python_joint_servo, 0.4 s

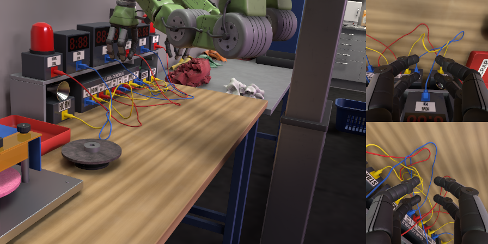R joints 30 -18 89 43 116 153 -63, 438 -401 180, -1 0 -100, -86 50 1, 24, tips 19 -20 147, 18 20 147, -18 19 146, -18 -20 146. L joints -27 -14 90 46 104 165 42, 463 11 228, 6 -1 -100, -3 100 -1, 27, tips 18 21 146, 18 -21 146, -18 -21 147, -18 21 147. Torso joints 775. Base. Camera -165 1144 461, 32 -89 -32, -93 -36 9
right.servo_j([0.517, -0.316, 1.552, 0.758, 2.023, 2.665, -1.107])
right.gripper.move(0.024)
right.move_thumb(0.019, -0.020, 0.147)
right.move_index(0.018, 0.020, 0.147)
right.move_middle(-0.018, 0.019, 0.146)
right.move_ring(-0.018, -0.020, 0.146)
left.servo_j([-0.463, -0.249, 1.565, 0.807, 1.808, 2.881, 0.735])
left.gripper.move(0.027)
left.move_thumb(0.018, 0.021, 0.146)
left.move_index(0.018, -0.021, 0.146)
left.move_middle(-0.018, -0.021, 0.147)
left.move_ring(-0.018, 0.021, 0.147)
torso.move(0.775)
base.move(0.000, 0.000, 0.000)

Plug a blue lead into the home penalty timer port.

finish()
